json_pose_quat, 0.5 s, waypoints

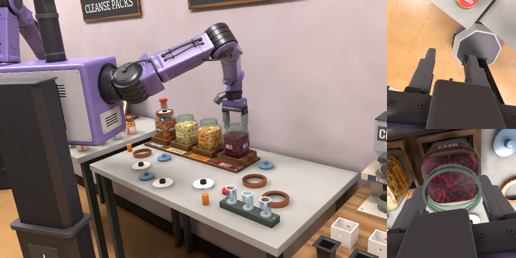R 519 -438 146, 0 0 -100, -39 -92 0, 80. L 381 329 262, 0 0 -100, 0 -100 0, 46. Base. Camera -824 -777 593, 89 35 -30, 34 -94 -9
{"right": {"position": [0.519, -0.438, 0.146], "rotation": [0.002, -0.980, 0.199, 0.000], "gripper": 0.080}, "left": {"position": [0.381, 0.329, 0.262], "rotation": [0.000, 1.000, 0.000, -0.002], "gripper": 0.046}, "base": [0.000, 0.000, 0.000]}

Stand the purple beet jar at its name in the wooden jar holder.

{"right": {"position": [0.518, -0.438, 0.147], "gripper": 0.094}, "left": {"position": [0.380, 0.330, 0.262], "rotation": [0.001, 1.000, 0.000, -0.001]}}
